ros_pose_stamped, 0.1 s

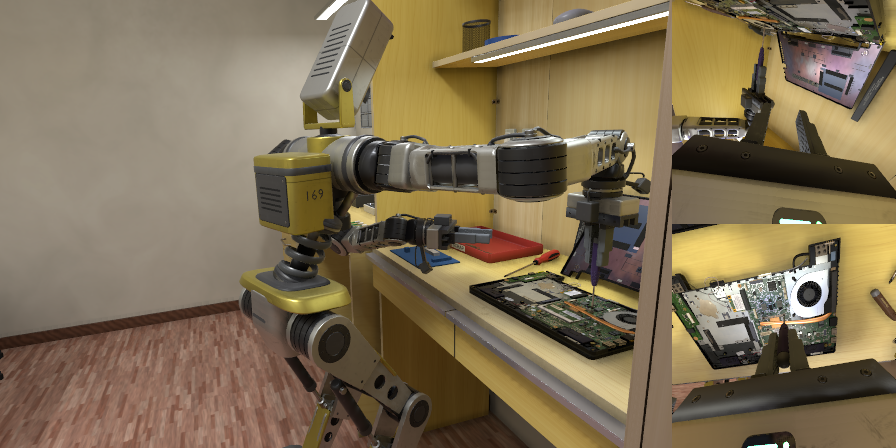R 293 -495 128, 0 0 -100, -27 -96 0, 13. L 260 -274 140, 46 -89 0, 89 46 0, 36. Base. Camera -572 -837 399, 58 78 -22, 80 -60 -5
right_pose: {position: {x: 0.2929, y: -0.4946, z: 0.1275}, orientation: {x: -0.991, y: 0.137, z: 0.001, w: 0.001}}
right_gripper: {position: 0.0134}
left_pose: {position: {x: 0.2603, y: -0.2737, z: 0.1397}, orientation: {x: 0.369, y: 0.603, z: -0.368, w: 0.604}}
left_gripper: {position: 0.0360}
base: {forward: 0.0000, left: 0.0000, turn_left: 0.000}

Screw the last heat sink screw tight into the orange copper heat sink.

right_pose: {position: {x: 0.2933, y: -0.4941, z: 0.1236}, orientation: {x: -0.999, y: 0.041, z: 0.001, w: 0.000}}
right_gripper: {position: 0.0004}
left_pose: {position: {x: 0.2605, y: -0.2738, z: 0.1397}, orientation: {x: 0.369, y: 0.603, z: -0.368, w: 0.604}}
